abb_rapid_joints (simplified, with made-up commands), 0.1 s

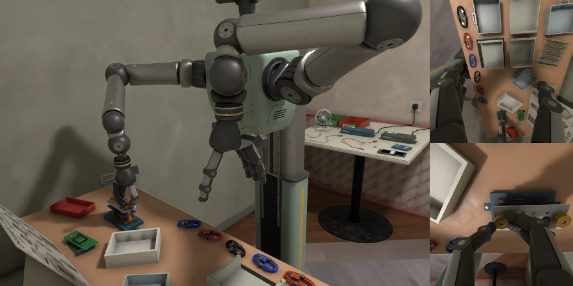R joints 96 43 -123 111 -62 -5 -126, 456 -231 95, -1 0 -100, 20 -98 0, 17, tips 0 -17 145, 23 12 145, 0 17 147, -23 88 141. L joints 142 60 -127 127 -84 23 -30, 414 323 349, 1 1 -100, 100 0 1, 126, tips 0 76 145, 23 -74 147, 0 -74 147, -23 -74 147. Torso joints 814. Base. Camera 812 806 645, -57 -77 -30, -79 61 -5
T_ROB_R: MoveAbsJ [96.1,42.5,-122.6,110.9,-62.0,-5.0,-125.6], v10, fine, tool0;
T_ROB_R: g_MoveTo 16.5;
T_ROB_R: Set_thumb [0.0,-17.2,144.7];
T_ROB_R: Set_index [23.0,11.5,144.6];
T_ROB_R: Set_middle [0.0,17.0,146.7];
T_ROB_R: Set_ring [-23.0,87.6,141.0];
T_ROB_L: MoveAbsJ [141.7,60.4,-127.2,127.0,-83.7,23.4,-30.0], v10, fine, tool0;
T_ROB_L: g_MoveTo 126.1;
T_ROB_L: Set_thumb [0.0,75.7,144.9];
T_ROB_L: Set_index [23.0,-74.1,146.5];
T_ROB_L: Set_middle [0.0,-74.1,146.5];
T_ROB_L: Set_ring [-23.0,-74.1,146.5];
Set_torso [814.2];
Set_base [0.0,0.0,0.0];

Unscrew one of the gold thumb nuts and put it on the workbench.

T_ROB_R: MoveAbsJ [96.1,42.4,-122.4,110.4,-62.1,-4.7,-124.8], v20, fine, tool0;
T_ROB_R: g_MoveTo 15.8;
T_ROB_R: Set_thumb [0.0,-18.2,144.7];
T_ROB_R: Set_index [23.0,12.5,144.6];
T_ROB_R: Set_middle [0.0,18.0,146.7];
T_ROB_R: Set_ring [-23.0,88.8,140.5];
T_ROB_L: MoveAbsJ [141.6,60.3,-127.2,126.9,-83.7,23.4,-30.1], v10, fine, tool0;
Set_base [0.2,0.1,0.0];
